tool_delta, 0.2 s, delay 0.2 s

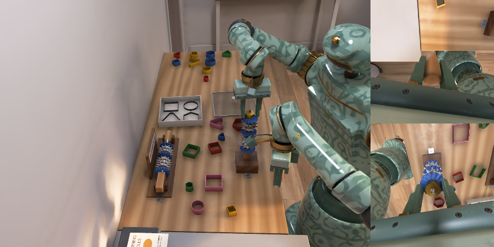R 176 684 929, 0 100 -1, -100 0 -3, 38. L 220 734 682, 0 100 1, 29 -1 96, 27. Base. Camera 937, -4 61 79, 100 6 0

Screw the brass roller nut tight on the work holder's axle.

R500500500500500396500 L500500500500500500473 B500500500
